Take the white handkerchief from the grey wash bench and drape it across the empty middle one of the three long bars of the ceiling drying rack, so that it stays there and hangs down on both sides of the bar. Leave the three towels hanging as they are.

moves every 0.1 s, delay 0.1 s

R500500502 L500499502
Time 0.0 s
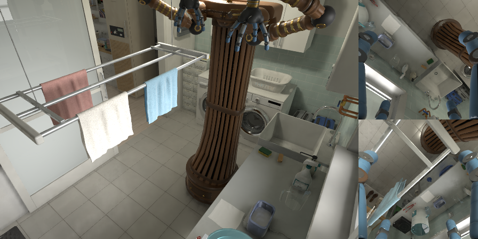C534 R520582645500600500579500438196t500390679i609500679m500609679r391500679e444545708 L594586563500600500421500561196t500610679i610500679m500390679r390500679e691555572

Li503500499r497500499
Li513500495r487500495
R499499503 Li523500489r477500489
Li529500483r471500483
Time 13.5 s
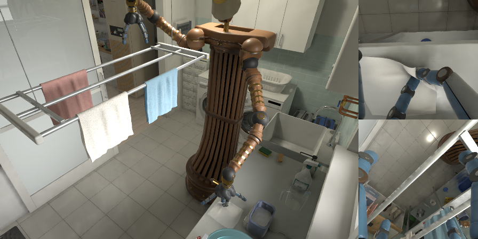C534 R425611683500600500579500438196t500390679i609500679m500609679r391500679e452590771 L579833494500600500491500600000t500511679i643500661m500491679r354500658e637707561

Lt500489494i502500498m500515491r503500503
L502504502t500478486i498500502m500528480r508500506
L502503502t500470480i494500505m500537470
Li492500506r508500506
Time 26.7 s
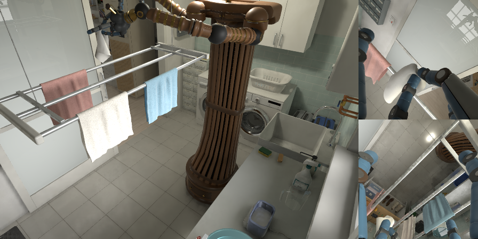C534 R425562682500600500579500438196t500390679i609500679m500609679r391500679e452540771 L395578601413540528467409526000t500512681i616500677m501494680r384500677e558577578

L503513501500501500500
L503524500500501499500
L503532499500501499500
L503536499499502499500
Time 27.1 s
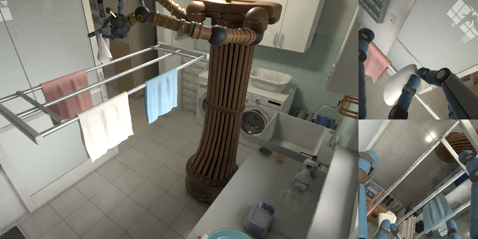C534 R424562683500600500579500438196t500390679i609500679m500609679r391500679e452540771 L394586601414541529466410526000t500512681i616500677m501494680r384500677e558582576

L503538499499502498500
L502539500500501498500
L503538499500501498500
L508535496499502496500
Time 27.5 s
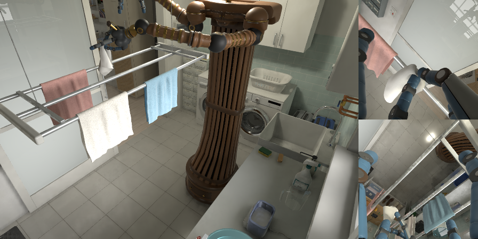C534 R424562682500600500579500438196t500390679i609500679m500609679r391500679e452540771 L394604600416544531464411528000t500512681i616500677m501494680r384500677e558591575

L514531491498503494500
L520523486497504492500
L525514482496504491500
L526507482495503491500
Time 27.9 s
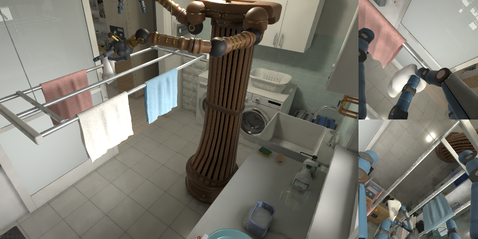C534 R424562683500600500579500438196t500390679i609500679m500609679r391500679e452540771 L400617595422553533457416533000t500512681i616500677m501494680r384500677e561594572

L525504483495503491500
L523502485496503491500
L520502487497503491500
L518503488496502492500
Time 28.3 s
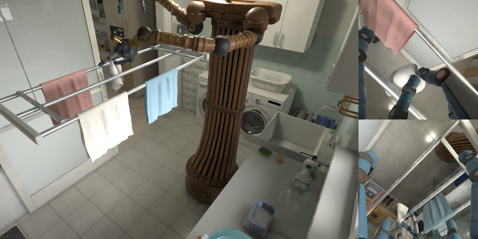C534 R425562682500600500579500438196t500390679i609500679m500609679r391500679e452540771 L410619587431564533449424540000t500512681i616500677m501494680r384500677e563590571

L517504488496502492500
L517505489496501493500
L516506490496500494500
L515506491495500494500
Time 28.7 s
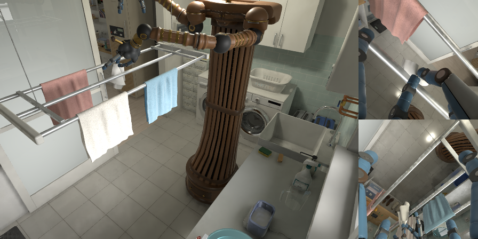C534 R424562683500600500579500438196t500390679i609500679m500609679r391500679e452540771 L417622582439573530442432545000t500512680i616500677m501494680r384500677e564586570

L514505491495500494500
L514505492496500494500
L513506493496500494500
L512507493496500495500
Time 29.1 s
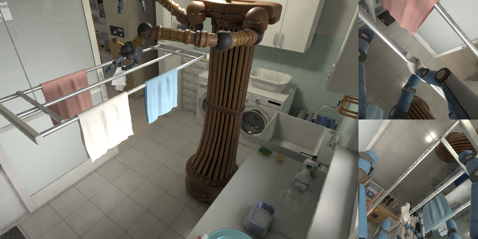C534 R425562682500600500579500438196t500390679i609500679m500609679r391500679e452540771 L422626578445580525436441550000t500512680i616500677m501493680r384500677e565583570

L512508494496500495500
L511511494495500495500
L510513495495500495500
L508514497496500496500
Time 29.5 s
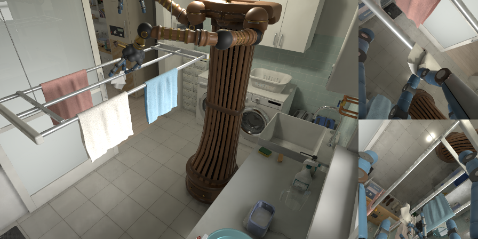C534 R424562683500600500579500438196t500390679i609500679m500609679r391500679e452540771 L426631575451585519432449553000t500511680i616500677m501493680r384500677e565582571

L506515498497499497500
L505515499497499498500
L504515500497499498500
L503513501497500498500
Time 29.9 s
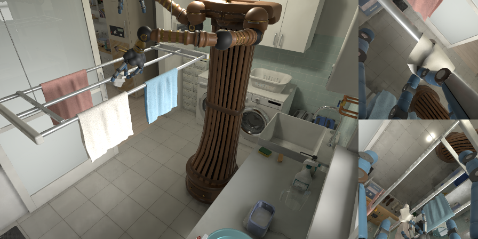C534 R424562683500600500579500438196t500390679i609500679m500609679r391500679e452540771 L427638573455588515430455555000t500511680i616500677m501493680r384500677e564584571

L503510501497500499500
L503505501
hold
L503499500
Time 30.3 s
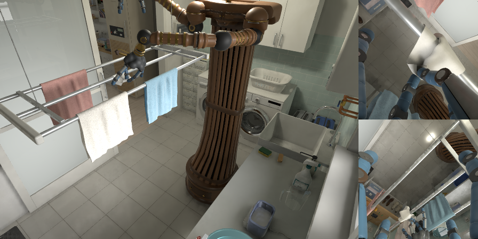C534 R424562683500600500579500438196t500390679i609500679m500609679r391500679e452540771 L428642574456589512429458556000t500511680i616500677m501493681r384500677e564584571

hold
hold
hold
L503499500
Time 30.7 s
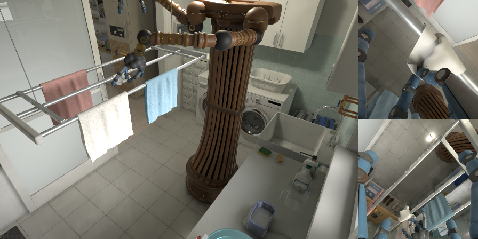C534 R424562683500600500579500438196t500390679i609500679m500609679r391500679e452540771 L428642573456589512429458556000t500511680i616500677m501493681r384500677e564584571

L504499499
hold
hold
hold
hold
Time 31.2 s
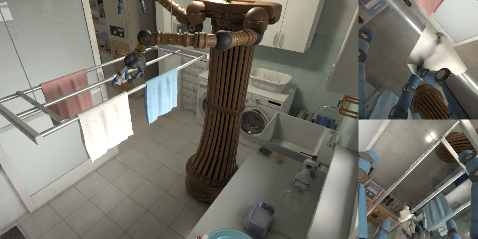C534 R424562683500600500579500438196t500390679i609500679m500609679r391500679e452540771 L428642573456589512429457556000t500511680i616500677m501493681r384500677e564584571

hold
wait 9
Lt500473482i501500500m499536473r499500499
Lt500484488i510500495m499522483r490500495
Lt500501496i520500489m499498495r477500486
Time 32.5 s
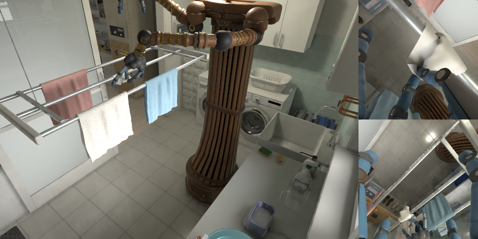C534 R424562683500600500579500438196t500390679i609500679m500609679r391500679e452540771 L428642573456589512429457556000t500511680i617500677m501493681r384500677e564584571

Lt500512499i521500487m499484499r478500486
Lt500513500i518500487m499483499r484500489
Li513500489m499484502r490500492
Lt500503500m499494501r493500495
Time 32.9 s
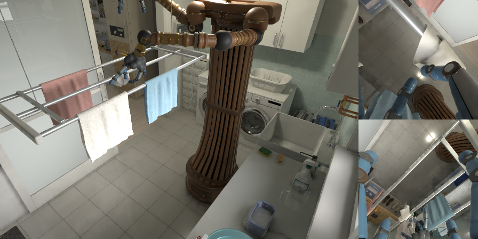C534 R424562683500600500579500438196t500390679i609500679m500609679r391500679e452540771 L428642573456589512429458556026t500523679i641500661m500478678r359500662e564584571

Lm500499501r495500496
L503497500t500499500i502500499
L506492499
L510486498
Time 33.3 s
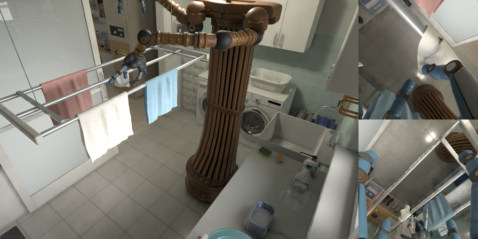C534 R424562683500600500579500438196t500390679i609500679m500609679r391500679e452540771 L428641573456589512429458556027t500523678i647500657m500477679r355500658e565584571

L515480496
L518475494
L518472493e506485499
L517471493
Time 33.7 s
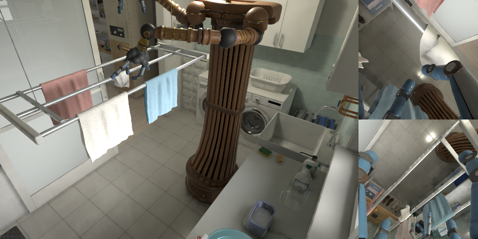C534 R424562683500600500579500438196t500390679i609500679m500609679r391500679e452540771 L434632570456589512429457556027t500523678i646500657m500477679r354500658e569580568

L517470493
L518469492
L519467490
L520466489
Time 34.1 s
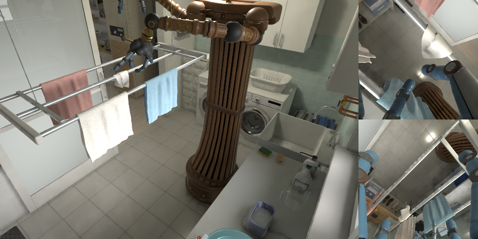C534 R424562683500600500579500438196t500390679i609500679m500609679r391500679e452540771 L440619567456589512429457556026t500523678i646500658m500477679r354500658e575572566

L520465489
L519469490
L515476493
L510486496
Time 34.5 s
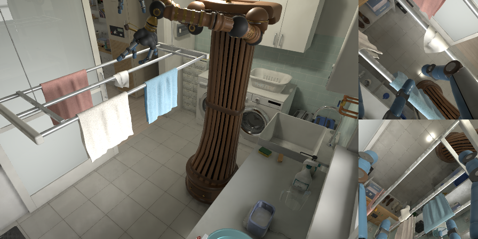C534 R425562682500600500579500438196t500390679i609500679m500609679r391500679e452540771 L448605562456589512429457556026t500523678i646500658m500477679r354500658e582564565

L505494499
L502498501
hold
hold
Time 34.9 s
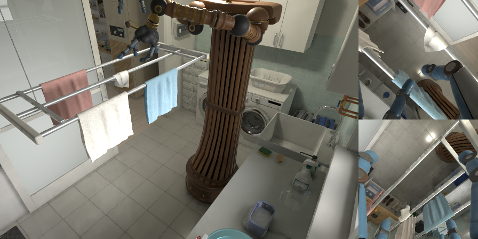C534 R424562683500600500579500438196t500390679i609500679m500609679r391500679e452540771 L449603561456589512429457556026t500523678i646500658m500477679r354500658e582564565

hold
hold
hold
hold
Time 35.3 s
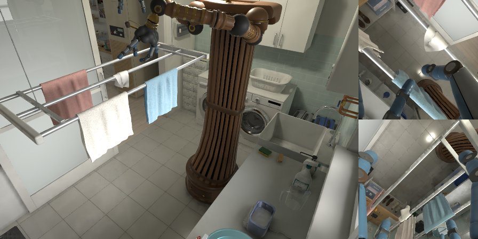C534 R425562683500600500579500438196t500390679i609500679m500609679r391500679e452540771 L449603561456589512429458556026t500523678i646500658m500477679r354500658e582563565

hold
hold
hold
hold
hold
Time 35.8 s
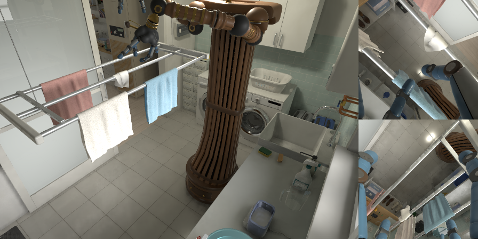C534 R424562683500600500579500438196t500390679i609500679m500609679r391500679e452540771 L449603561456589512429458556026t500523678i646500658m500477679r354500658e582563565

hold
hold
hold
hold
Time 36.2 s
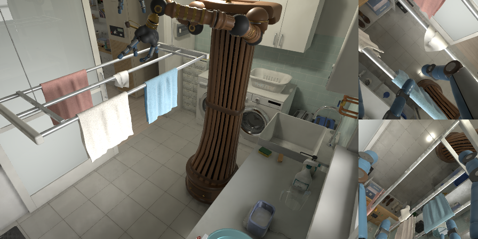C534 R425562683500600500579500438196t500390679i609500679m500609679r391500679e452540771 L449603561456589512429458556026t500523678i646500658m500477679r354500658e582563565

hold
hold
hold
hold
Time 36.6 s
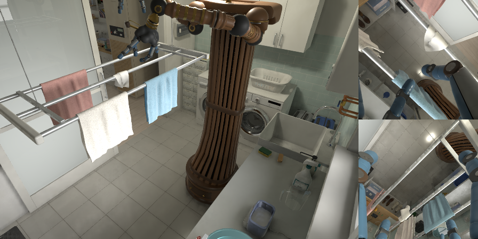C534 R425562683500600500579500438196t500390679i609500679m500609679r391500679e452540771 L449603561456589512429458556026t500523678i646500658m500477679r354500658e582563565

done
